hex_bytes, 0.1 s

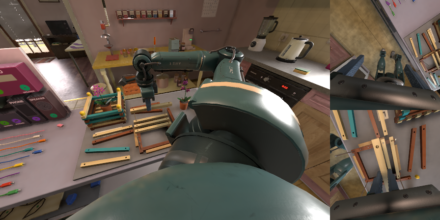R -78 341 389, 0 100 1, -28 -1 96, 15. L -387 107 -36, 0 100 0, 52 0 86, 110. Base. Head -59 43. Camera 512, 0 68 73, 100 0 0

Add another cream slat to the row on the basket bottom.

8047598D6800800800FFF800800800800800800000800800800800800
